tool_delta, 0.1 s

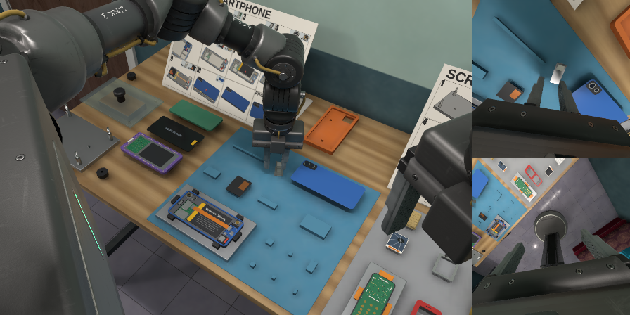R 160 305 159, 0 100 0, 43 0 -90, 110. L 86 753 692, 0 100 -1, 100 0 -8, 28. Base. Camera 787, -1 73 69, 100 1 0

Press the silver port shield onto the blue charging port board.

R500500500500500500500 L511511503500501510500 B500500500
